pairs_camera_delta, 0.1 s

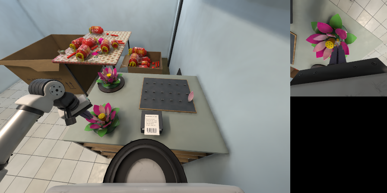R -282 102 493, 12 56 82, -75 59 -29, 2. Base. Head 0 50. Camera 572, 0 -64 -77

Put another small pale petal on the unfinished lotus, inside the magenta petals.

position x=+0 y=+2 z=+2 rotation rx=+0.0 ry=+0.0 rz=+0.1 grip=-2 | base forward=+0 left=+0 turn_left=+0.0
